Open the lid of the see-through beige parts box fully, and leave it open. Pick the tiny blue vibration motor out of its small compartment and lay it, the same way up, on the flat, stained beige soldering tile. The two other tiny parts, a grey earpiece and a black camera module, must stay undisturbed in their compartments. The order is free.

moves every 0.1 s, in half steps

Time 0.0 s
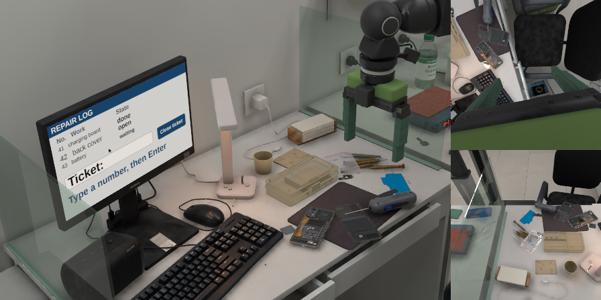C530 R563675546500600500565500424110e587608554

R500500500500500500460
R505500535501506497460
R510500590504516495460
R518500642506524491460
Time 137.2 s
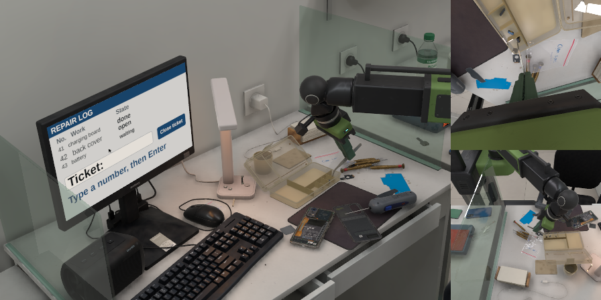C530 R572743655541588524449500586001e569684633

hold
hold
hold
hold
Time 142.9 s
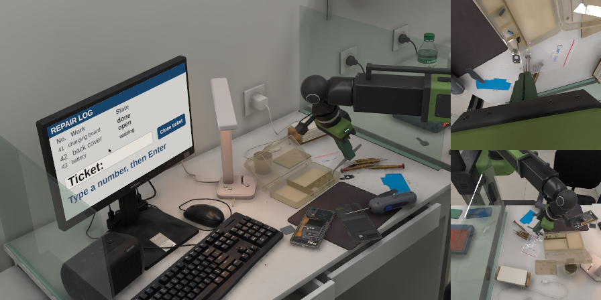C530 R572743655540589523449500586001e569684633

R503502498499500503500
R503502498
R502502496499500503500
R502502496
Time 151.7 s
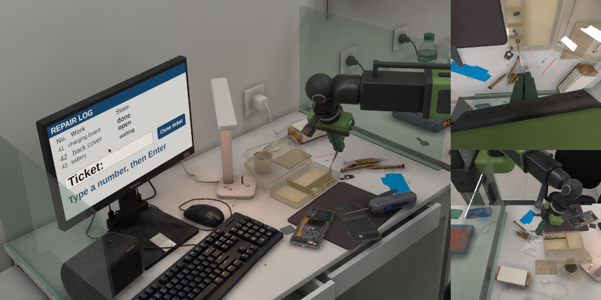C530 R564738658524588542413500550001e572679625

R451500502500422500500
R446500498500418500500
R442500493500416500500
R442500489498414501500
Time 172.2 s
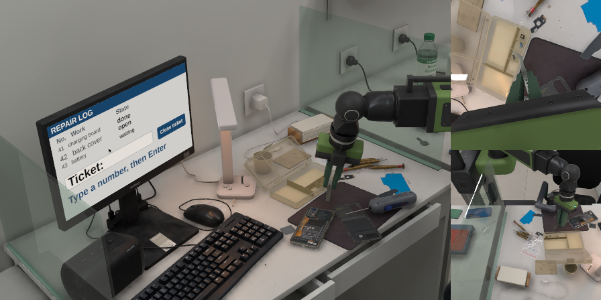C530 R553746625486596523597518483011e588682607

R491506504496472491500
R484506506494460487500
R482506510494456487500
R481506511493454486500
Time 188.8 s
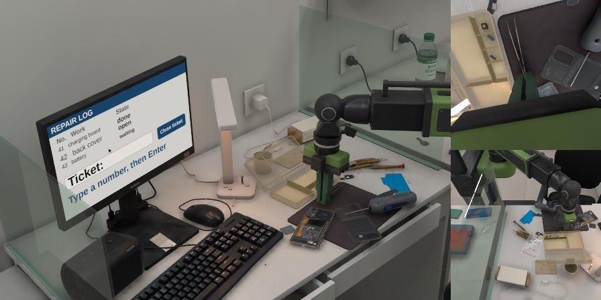C530 R549755619496600496575501434005e576689618

hold
R500500500500500500515
hold
hold
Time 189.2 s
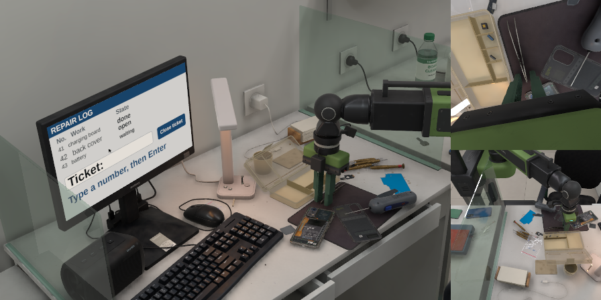C530 R549755619496600496575501434020e576689618

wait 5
R506502508506500494500
R514502517512500489500
R522500529517500486500
R527498533519498485500
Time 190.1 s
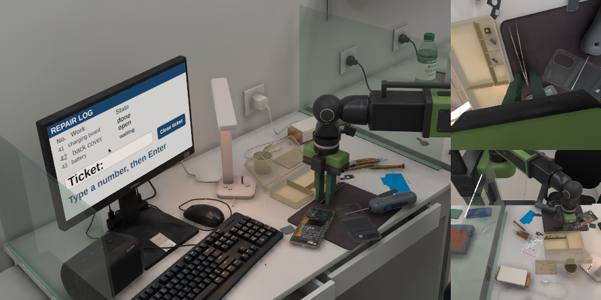C530 R550756621500600501575501434020e575689617

R526496531516498484500
R521496524514498488500
R514498517509500492500
hold
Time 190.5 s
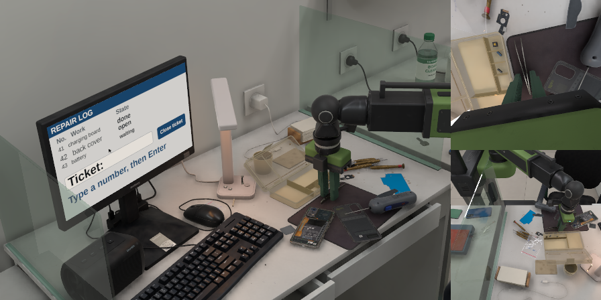C530 R554755625507599508575501434020e574689616

hold
hold
hold
R500500500500500500496
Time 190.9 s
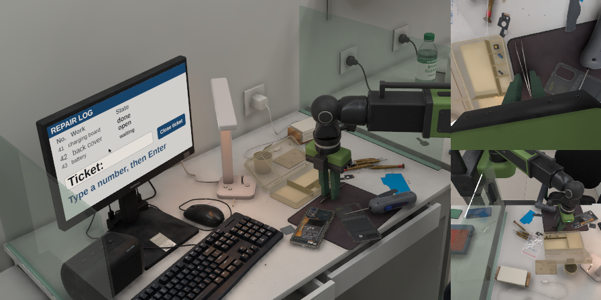C530 R554755626508599509575500434020e574689616

hold
R499500498500500500496
hold
R499500498500500500497
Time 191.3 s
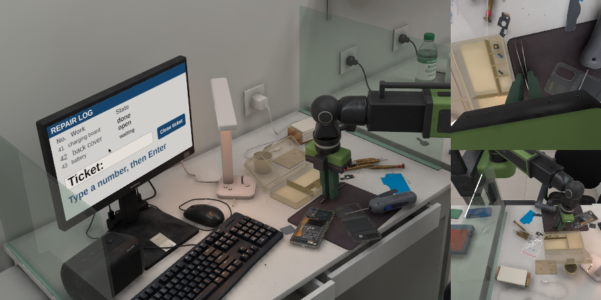C530 R554755626508599509575500434007e574689616

R500500500
R500500500500500500497
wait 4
R500498500
R500490500e500490500
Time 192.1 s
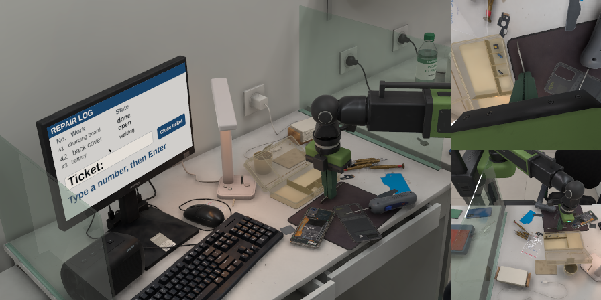C530 R554755626508599509575500434002e574689616

R500472500e500474500
R500454500e499456498
R500442500e499444498
R500440500e499442498
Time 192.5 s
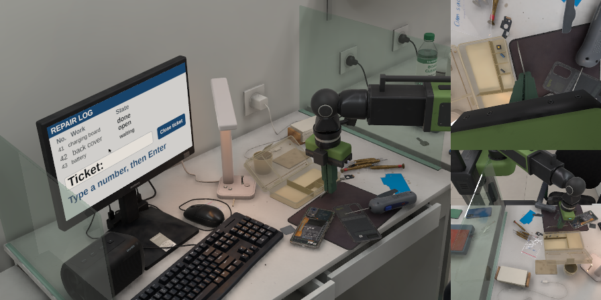C530 R554750626508599509575500434002e574683616

R500452500e499452498
hold
hold
hold
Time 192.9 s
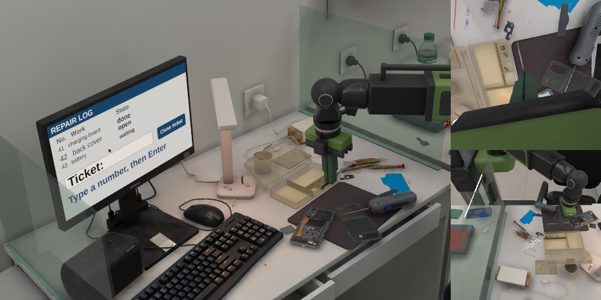C530 R554744626508599509575500434002e574677616

hold
R488500508496516501500
R476500514492532503500
R465502523491548504500
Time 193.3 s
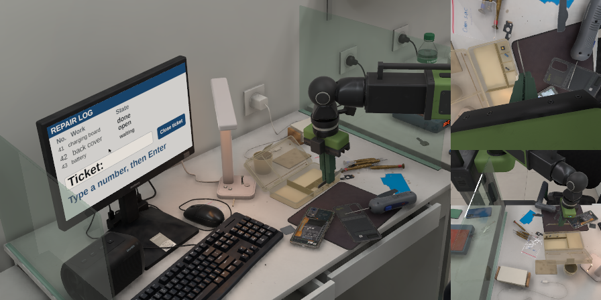C530 R552744627508600506569499427002e573677618

R461502528489556505500
R461502531488560508500
R463500535487564509500
R466500540488568511500
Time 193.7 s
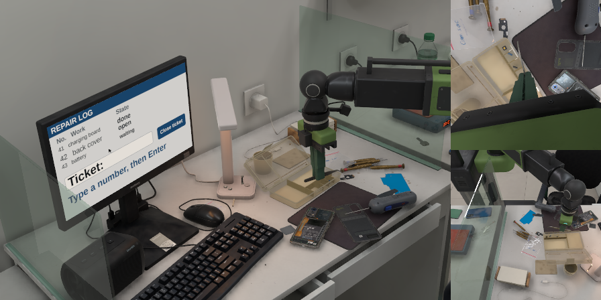C530 R547744632504600498542496409002e568677627

R469498543487572513500
R472498548488578515500
R474498551490582517500
R480496552491586518500
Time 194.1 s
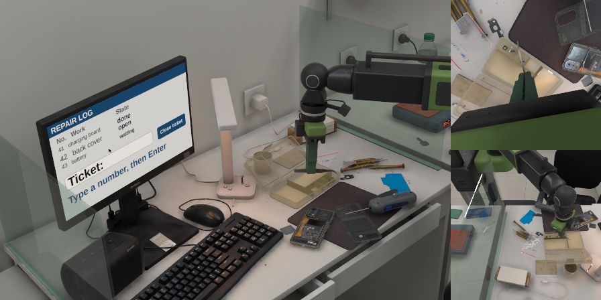C530 R542744639494600492501492400002e569677636

R486494555493588519500
R495492554495590521500
R501490552497592521500
R508490548500592522500
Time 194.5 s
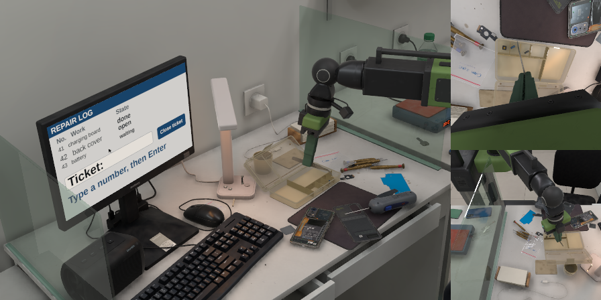C530 R541743648480598496456487411002e577677642

R513488544503592522500
R518488538505590521500
R523486530506588520500
R525486522508586519500
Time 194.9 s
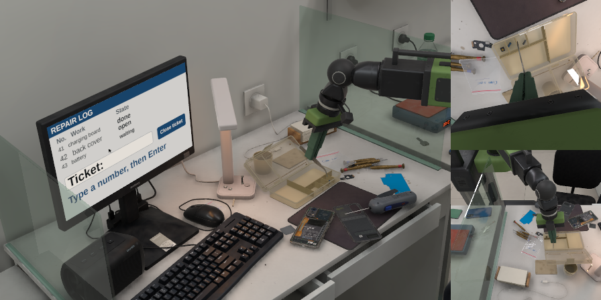C530 R544741653471595510421482442002e586677639

R526486517508582516500
R527486511512578514500
R526486507511574512500
R526486502512570511500
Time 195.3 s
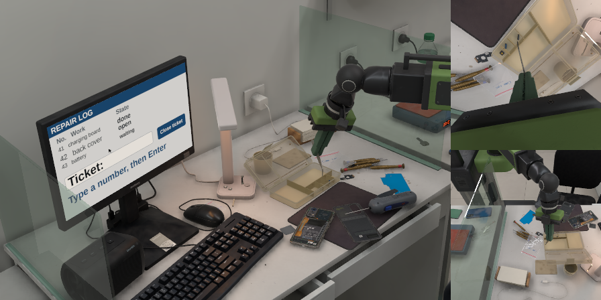C530 R548739655472592527405478478002e591677631

R524486496513566508500
R522486493513562508500
R518486490512558507500
R514490493508542504500
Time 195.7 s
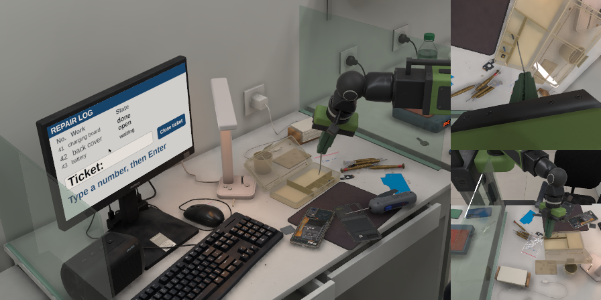C530 R552737654480589541404474508002e590677622

hold
R503498498503510501500
hold
R500500500
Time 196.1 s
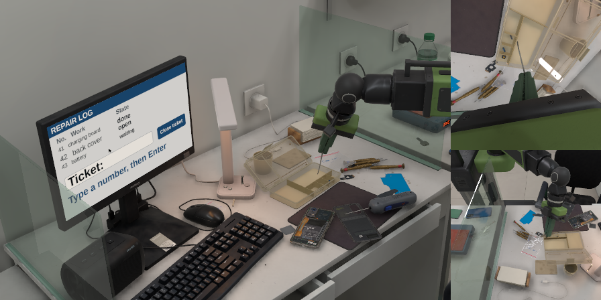C530 R552736654482588544405473515002e589677620

hold
R500498500504500499500
R500484493515500497500
R501470487527500497500
R501470487525500498500
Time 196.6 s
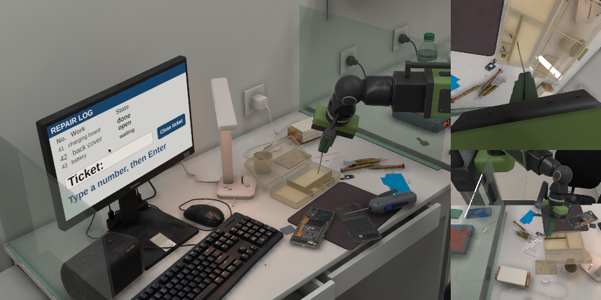C530 R553734653483586549404474513002e588677616

R501480490518500498500
hold
hold
hold
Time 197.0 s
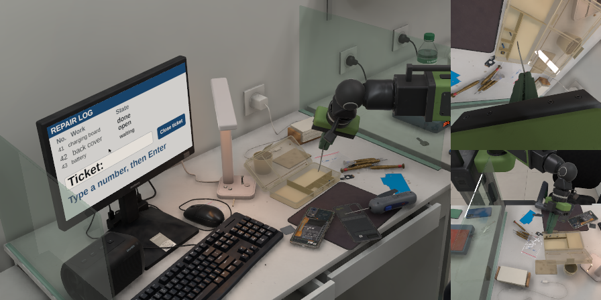C530 R553732652484582555404474511002e588677612

R500500500
R500502500
R500510500e502512499
R500526500e503528501
R500544500e501542502
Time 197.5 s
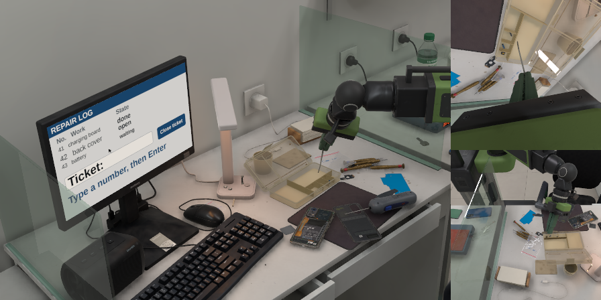C530 R553733652484582555404474511002e588678612

R500554500e501554502
R500552500e503552501
R500536500e503538501
R500520500
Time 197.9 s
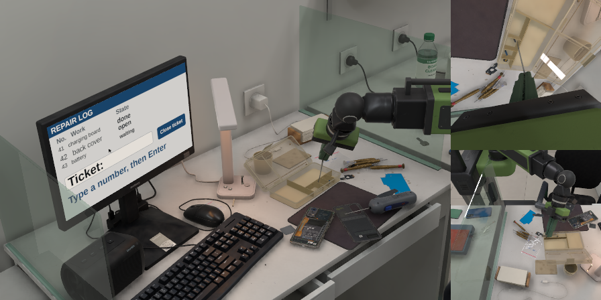C530 R553741652484582555404474511002e588686612

hold
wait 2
R498502501498500501500
R497504502
R495510503491498501500
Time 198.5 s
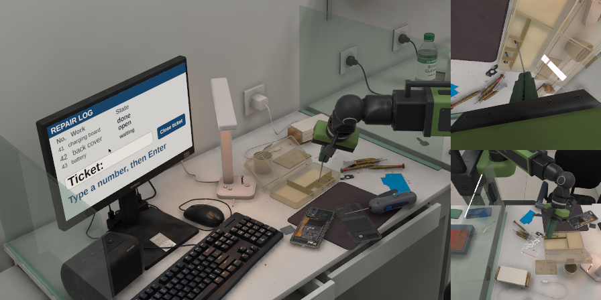C530 R553742652484582555404474512002e588687612

R494514506487496502500
R496516508485496503500
R497516507485496503500
hold
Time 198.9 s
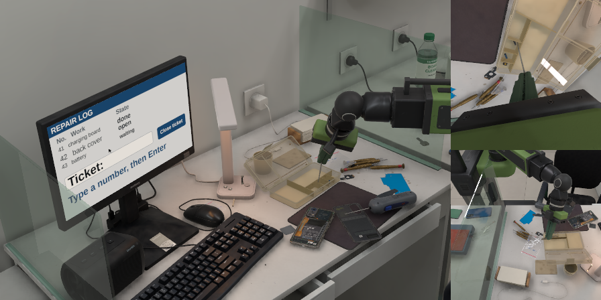C530 R552744653482585549404473512002e588687616

R501506502
R502502499
R503498498502500499500
R503498498504500499500
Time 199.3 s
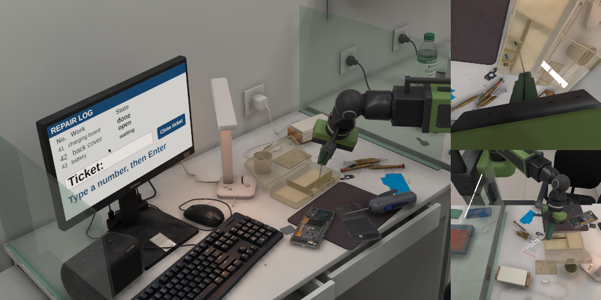C530 R552745653482586547404473512002e589687617

R503496498
R503496498504502499500
R503496498
R503496498504502499500
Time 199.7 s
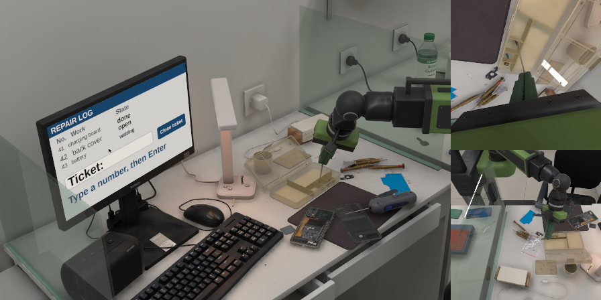C530 R553744653482585549404473512002e589687616

R503496498
R503496498504500499500
R504496499
R504498499
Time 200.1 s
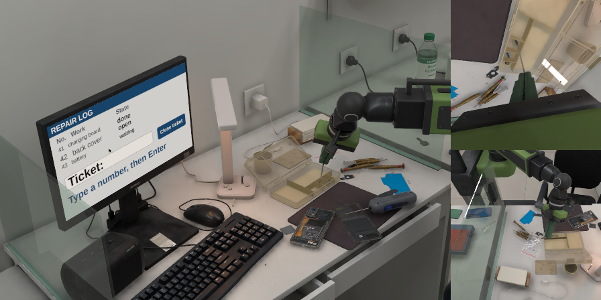C530 R553744653482585550404473511002e590687615

R504496499503502501500
R502492496506502498500
R501488494509504499500
R501490494509502499500
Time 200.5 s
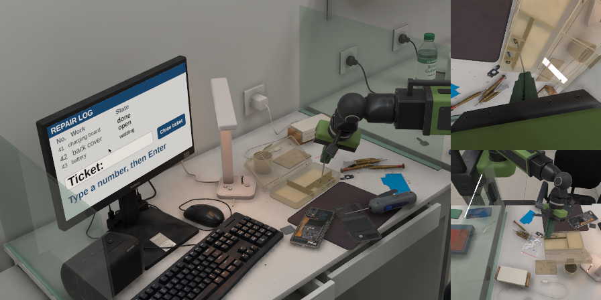C530 R554743652483583553404474511002e590687613

hold
hold
hold
hold
R500496500
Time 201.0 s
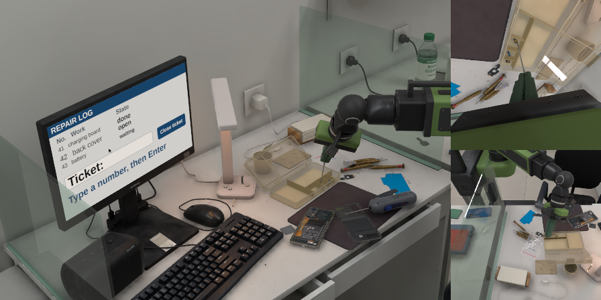C530 R554742652484582555404473511002e590687612

R500482500e500484500
R500468500e500468500
R500458500e500458500
R500460500e500462500
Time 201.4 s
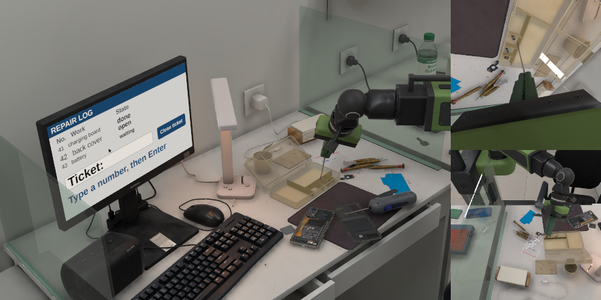C530 R554737652484582555404473511002e590683612

hold
hold
hold
hold
R503504505498502494500
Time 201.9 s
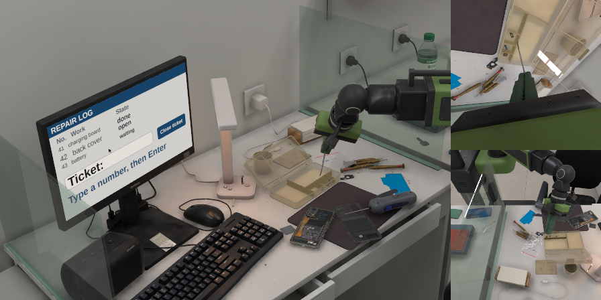C530 R554735652484582555404473511002e590680612

R507506510498502487500
R510510515497504481500
R512510518496504476500
R515510519497506473500
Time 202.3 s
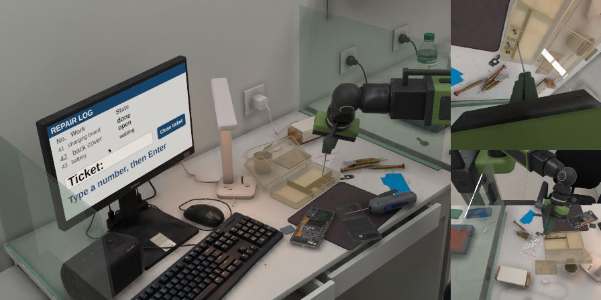C530 R555736654491584554403482513002e586680614

R515508519497506473500
R515506519495506475500
R513504515495504479500
R508502512497504485500
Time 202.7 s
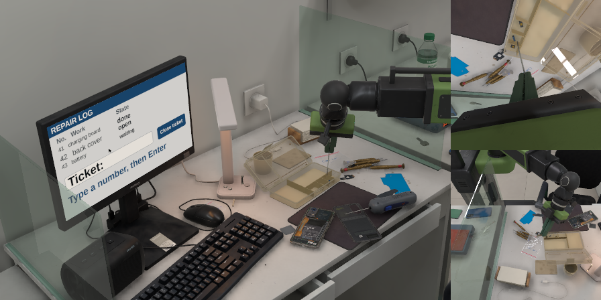C530 R558737657504585552401495516002e579680618

R504500507499502491500
hold
hold
R500500500
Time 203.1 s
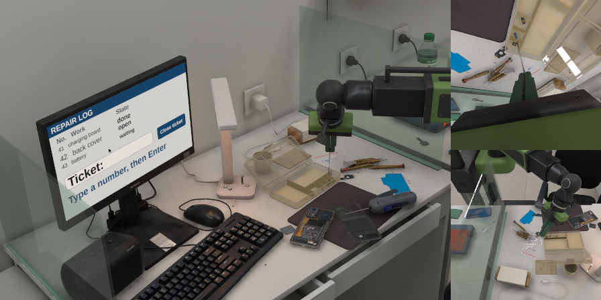C530 R558737658508586551401499517002e577680619

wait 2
R502494496504500499500
R504490492509500499500
R504490492
hold
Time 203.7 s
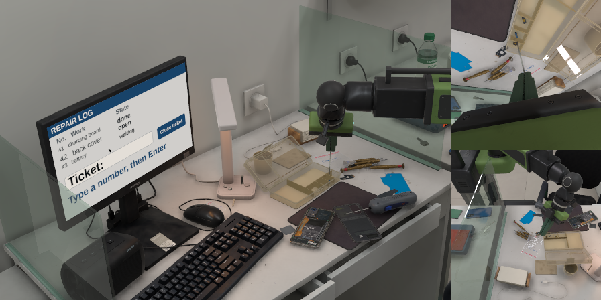C530 R559736657508584554401499517002e578680617

hold
hold
hold
R500508500e499510498
R500522500e499524498
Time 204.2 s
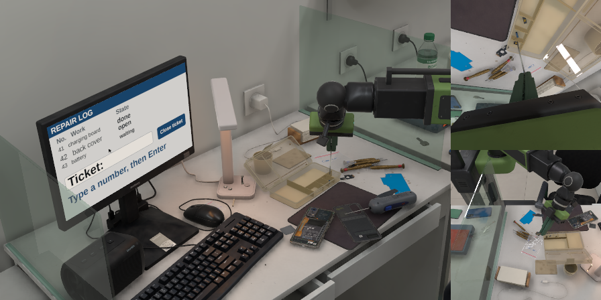C530 R559736657509584554401499517002e578680616

R500534500e499534498
R500534500e499534498
hold
hold
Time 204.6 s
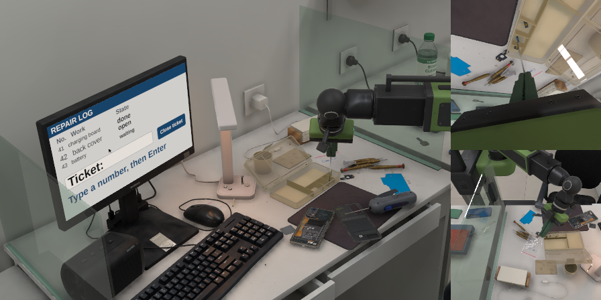C530 R559741657509583554401499517002e578685616

hold
hold
R500502500497500499500
R500504500496500501500
R499506503
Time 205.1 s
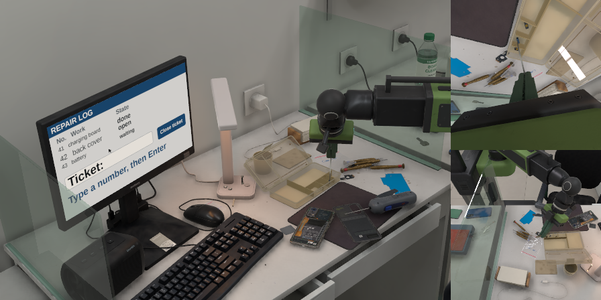C530 R559742657509584553401499517002e578685617

R499506503496500501500
R499506503496500501500
hold
hold
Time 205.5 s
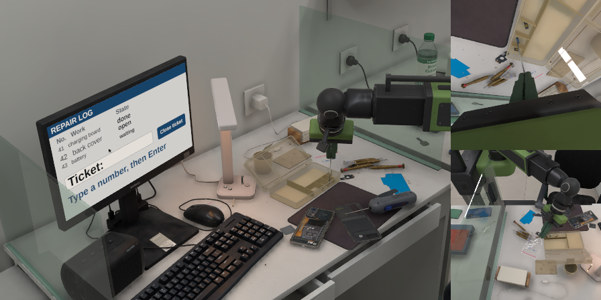C530 R559742657508585552401499517002e578685618

hold
hold
hold
R500500500500500500500
hold
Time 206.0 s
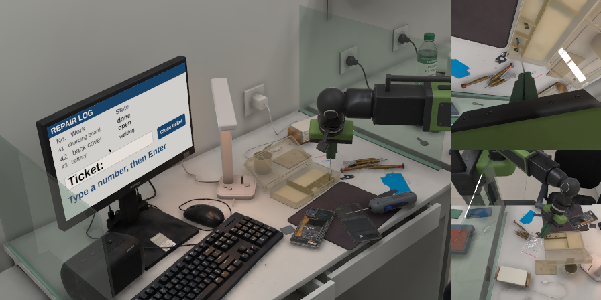C530 R559743657508585551401499517002e578685618

hold
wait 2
R497500499
R496500498
R494500499
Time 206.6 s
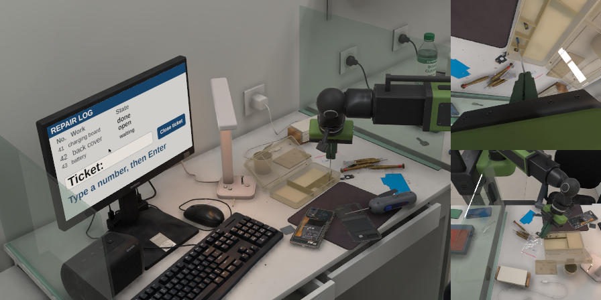C530 R559743657508586551401499517002e578685618

R492500498
R492500498
R492500498
R493500500
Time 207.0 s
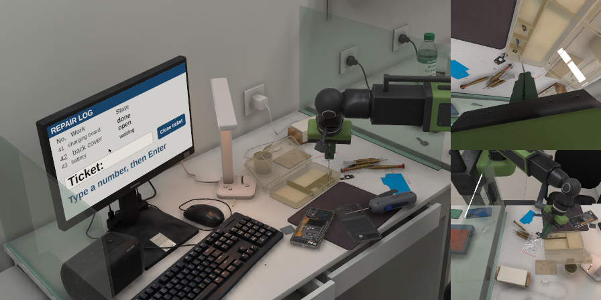C530 R557743657508586551401499517002e577685618

R494496499503500501500
R496494498504500499500
R499494498
hold
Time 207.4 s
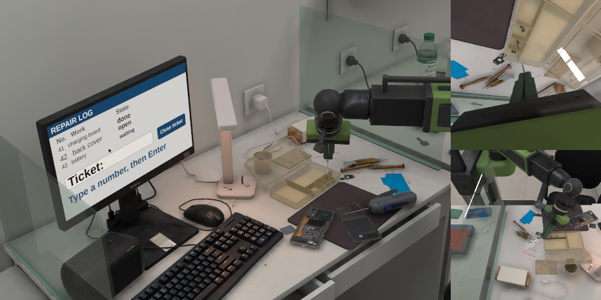C530 R557742656508585552401499517002e576685617

hold
hold
R503500501
hold
R503502501498500501500
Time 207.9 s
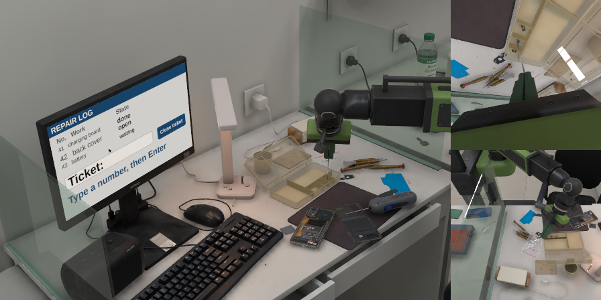C530 R557742657508585553401499517002e576685617

R501504502
R501504502497500499500
R501504502497500499500
hold
